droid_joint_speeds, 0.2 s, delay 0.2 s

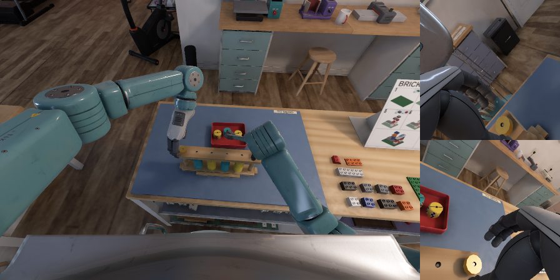R joints 13 9 -33 120 -23 -109 60, 401 -169 184, 0 0 -100, 79 -61 0, 59, tips 15 10 124, 24 84 125, 6 84 125. L joints 74 7 -90 55 98 -108 -144, 422 103 187, 0 0 -100, 97 -25 0, 58, tips 15 -11 125, 24 -84 126, 6 -84 125. Torso joints 442. Base. Head 0 56. Camera 102 0 687, 56 0 -83, 0 -100 0

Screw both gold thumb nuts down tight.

[-0.09, 0.83, 0.61, 0.41, 1.62, 0.68, -1.14, 0.17, 0.000, 0.000, 0.000, 0.000, 0.000, 0.000, 0.000, 0.000, 0.000, -0.04, 0.83, 0.33, 0.66, 0.40, 0.61, 1.45, 0.17, 0.000, 0.000, 0.000, 0.000, 0.000, 0.000, 0.000, 0.000, 0.000, -0.004, 0.000, 0.000, 0.00, 0.00, 0.00]
